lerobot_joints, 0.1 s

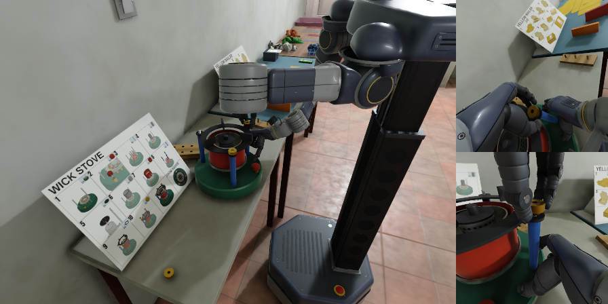R joints 59 22 -134 106 -37 -84 133, 378 -10 71, 44 42 -80, 75 -66 6, 76, tips 16 1 124, 23 92 126, 6 93 125, -10 41 66, -21 39 59. L joints 28 96 -107 118 57 -46 54, 377 -17 209, -1 0 -100, -62 78 1, 32, tips 15 -23 125, 24 -71 126, 6 -70 125, -10 -40 66, -21 -39 59. Torso joints 629. Base. Camera 265 828 700, 18 -78 -59, -98 -20 -4
{"right_j1.pos": 59.2, "right_j2.pos": 21.7, "right_j3.pos": -133.5, "right_j4.pos": 106.2, "right_j5.pos": -37.3, "right_j6.pos": -83.7, "right_j7.pos": 132.7, "right_grip.pos": 80, "right_thumb_x.pos": 15.8, "right_thumb_y.pos": 1.1, "right_thumb_z.pos": 124.2, "right_index_x.pos": 23.4, "right_index_y.pos": 92.1, "right_index_z.pos": 125.6, "right_middle_x.pos": 6.3, "right_middle_y.pos": 92.9, "right_middle_z.pos": 125.1, "right_ring_x.pos": -9.8, "right_ring_y.pos": 40.5, "right_ring_z.pos": 65.8, "right_little_x.pos": -20.9, "right_little_y.pos": 38.8, "right_little_z.pos": 59.3, "left_j1.pos": 27.8, "left_j2.pos": 96.3, "left_j3.pos": -106.8, "left_j4.pos": 117.6, "left_j5.pos": 57.4, "left_j6.pos": -46.0, "left_j7.pos": 54.2, "left_grip.pos": 33, "left_thumb_x.pos": 15.0, "left_thumb_y.pos": -23.5, "left_thumb_z.pos": 124.7, "left_index_x.pos": 23.6, "left_index_y.pos": -70.6, "left_index_z.pos": 125.7, "left_middle_x.pos": 6.2, "left_middle_y.pos": -70.5, "left_middle_z.pos": 125.1, "left_ring_x.pos": -9.8, "left_ring_y.pos": -40.4, "left_ring_z.pos": 65.7, "left_little_x.pos": -21.5, "left_little_y.pos": -39.1, "left_little_z.pos": 59.5, "t1.pos": 629.5, "forward.pos": 0.0, "left.pos": 0.0, "turn_left.pos": 0.0}

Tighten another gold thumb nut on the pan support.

{"right_j1.pos": 58.7, "right_j2.pos": 21.2, "right_j3.pos": -133.7, "right_j4.pos": 104.0, "right_j5.pos": -38.1, "right_j6.pos": -83.4, "right_j7.pos": 133.3, "right_grip.pos": 79, "right_thumb_x.pos": 4.8, "right_thumb_y.pos": 0.9, "right_thumb_z.pos": 123.7, "right_index_x.pos": 23.4, "right_index_y.pos": 92.2, "right_index_z.pos": 125.6, "right_middle_x.pos": 4.3, "right_middle_y.pos": 92.9, "right_middle_z.pos": 125.5, "right_ring_x.pos": -9.9, "right_ring_y.pos": 40.6, "right_ring_z.pos": 65.1, "right_little_x.pos": -21.0, "right_little_y.pos": 38.8, "right_little_z.pos": 58.9, "left_j1.pos": 21.4, "left_j2.pos": 91.5, "left_j3.pos": -104.5, "left_j4.pos": 119.4, "left_j5.pos": 46.8, "left_j6.pos": -66.7, "left_j7.pos": 80.5, "left_grip.pos": 33, "left_thumb_x.pos": 15.4, "left_thumb_y.pos": -23.7, "left_thumb_z.pos": 124.7, "left_index_x.pos": 23.6, "left_index_y.pos": -70.1, "left_index_z.pos": 125.7, "left_middle_x.pos": 6.2, "left_middle_y.pos": -69.7, "left_middle_z.pos": 125.3, "left_ring_x.pos": -9.9, "left_ring_y.pos": -40.4, "left_ring_z.pos": 65.8, "left_little_x.pos": -21.2, "left_little_y.pos": -39.1, "left_little_z.pos": 59.6, "t1.pos": 631.8, "forward.pos": 0.0, "left.pos": 0.0, "turn_left.pos": 0.0}
